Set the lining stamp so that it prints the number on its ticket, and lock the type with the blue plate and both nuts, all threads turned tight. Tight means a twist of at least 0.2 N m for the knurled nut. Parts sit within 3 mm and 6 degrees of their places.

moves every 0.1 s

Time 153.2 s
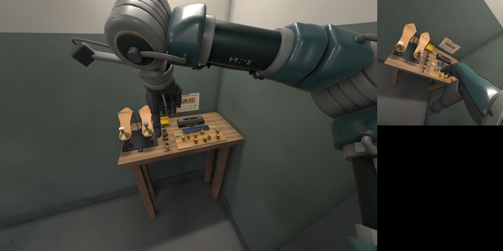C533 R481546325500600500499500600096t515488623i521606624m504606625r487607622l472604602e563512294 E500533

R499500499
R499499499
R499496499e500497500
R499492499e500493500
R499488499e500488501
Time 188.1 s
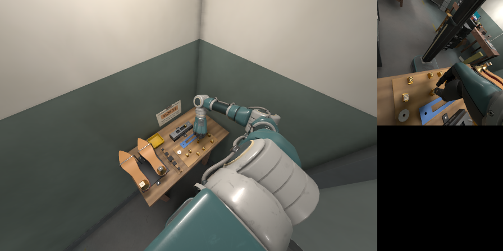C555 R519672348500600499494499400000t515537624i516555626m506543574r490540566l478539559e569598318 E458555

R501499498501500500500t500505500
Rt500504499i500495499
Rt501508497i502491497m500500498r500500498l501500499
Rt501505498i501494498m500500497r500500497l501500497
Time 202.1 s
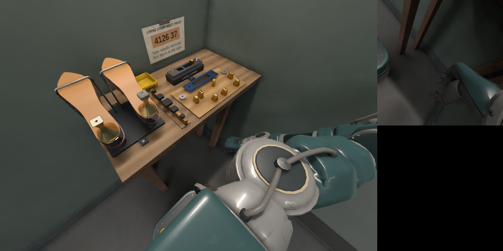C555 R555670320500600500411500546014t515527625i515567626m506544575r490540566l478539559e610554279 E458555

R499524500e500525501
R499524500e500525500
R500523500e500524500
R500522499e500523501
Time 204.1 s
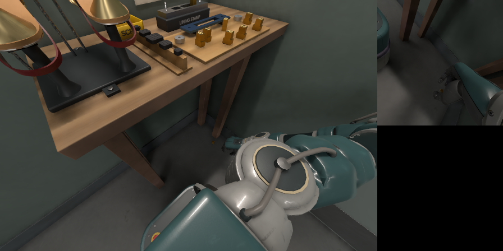C555 R555670320500600500411500546014t515527625i515567626m506544575r490540566l478539559e610554280 E458555

R500522500e500524499
R500521500e500523500
R500522500e500523500
R500522500e500523501
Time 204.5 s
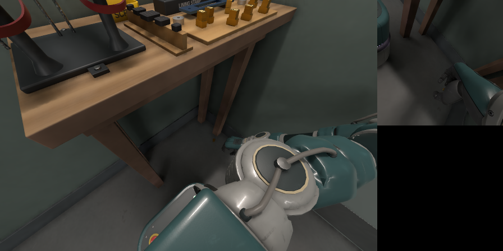C555 R555670320500600500411500546014t515527625i515567626m506544575r490540566l478539559e611554279 E458555

R500522500e500523500
R499522500e500523501
R499523500e500524501
R500523500e500524500
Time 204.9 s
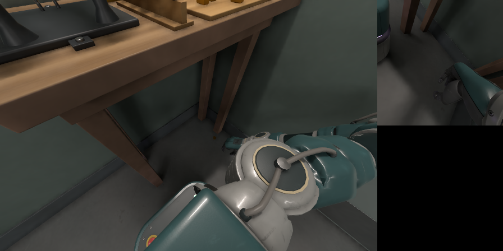C555 R555670320500600500411500546014t515527625i515567626m506544575r490540566l478539559e610554280 E458555

R500522500e500523499
R500519499e500521499
R500517499e500518500
R500513500e500515500
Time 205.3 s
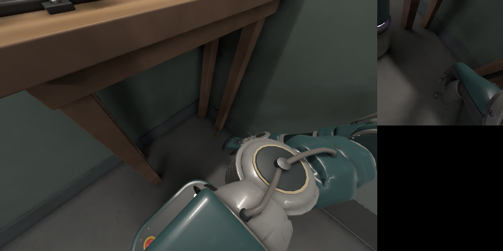C555 R555670320500600500411500546014t515527625i515567626m506544575r490540566l478539559e611554280 E458555

R499510500e500513501
R499507500
hold
hold
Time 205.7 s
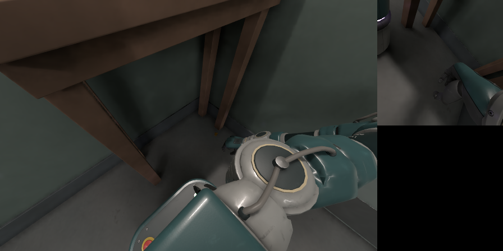C555 R555669320500600500411500546014t515527625i515567626m506544575r490540566l478539559e611553280 E458555

hold
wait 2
R501500501
R502498504501499499500
R502497508502497498500
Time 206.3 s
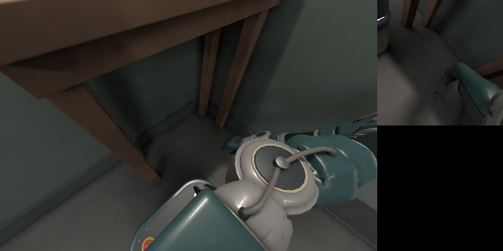C555 R555669321500600501411500546014t515527625i515567626m506544575r490540566l478539559e611553280 E458555

R502496511502496497500
R503494514503495497500
R503493517504494496500
R502492520504493496500
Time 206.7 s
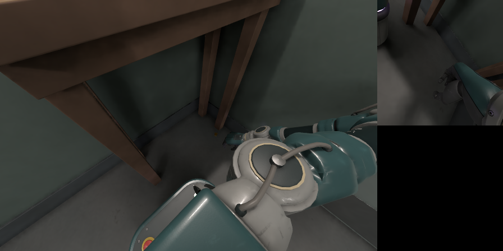C555 R557667327504600505408502539014t515527625i515567626m506544575r490540566l478539559e609550284 E458555

R499491522504492496500
R497490524505490496500
R494490526506489495500
R490491527506488495500
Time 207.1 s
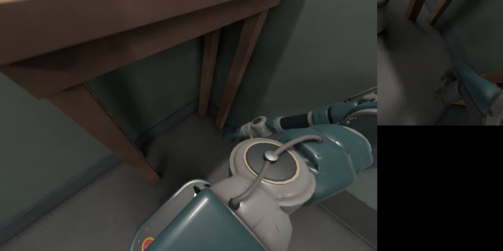C555 R556663337509599513404505527014t515527625i515567626m506544575r490540566l478539559e606546292 E458555

R485491527505488496500
R481492527505487496500
R476494526505486497500
R470496524505486498500
